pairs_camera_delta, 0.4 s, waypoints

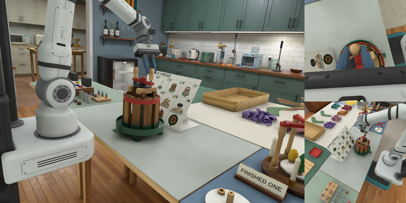R -5 -137 928, 21 96 -18, -85 9 -51, 24. Base. Camera 428, 7 -96 -26

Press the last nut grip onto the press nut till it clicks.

position x=+0 y=+8 z=+2 rotation rx=-0.3 ry=-0.4 rz=+0.4 grip=-9 | base forward=+0 left=+0 turn_left=+0.0
